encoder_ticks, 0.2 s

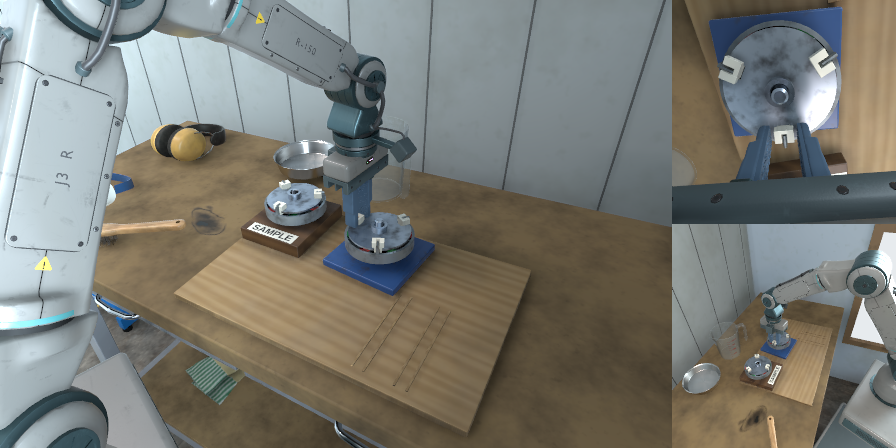R joints -31 30 -20 96 13 56 83, 562 149 946, 0 1 -100, -97 -24 0, 24. Torso joints 474. Camera 157 -335 1371, 49 66 -57, 78 -63 -6
1698,2389,1823,3143,2193,2685,2987,24,474

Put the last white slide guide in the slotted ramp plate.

1701,2381,1823,3139,2195,2695,2984,32,474
